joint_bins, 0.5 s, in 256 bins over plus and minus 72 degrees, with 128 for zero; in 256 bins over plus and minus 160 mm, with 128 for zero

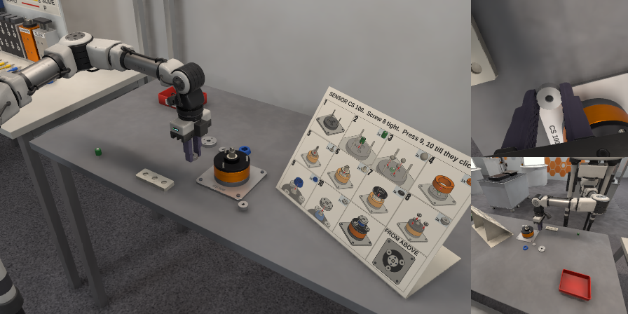R joints -15 96 90 105 -95 -89 2, 628 -304 69, 0 0 -100, 100 -5 0, 23. Torso joints 662. Base. Camera -76 -909 693, 69 46 -57, 55 -83 0

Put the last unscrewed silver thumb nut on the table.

125 123 136 134 136 135 121 31 128 128 128 128
